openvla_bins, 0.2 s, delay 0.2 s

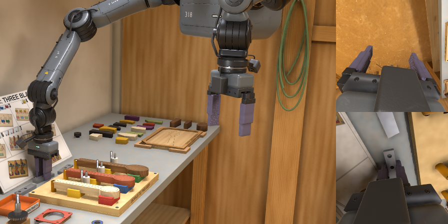R -423 216 1645, -4 98 22, 88 13 -45, 22. L 138 30 1106, -4 98 22, -59 -20 78, 94. Base. Camera 1456, 4 -98 -22

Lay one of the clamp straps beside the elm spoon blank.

129 117 126 128 128 128 1 128 128 128 128 128 128 255 128 128 128
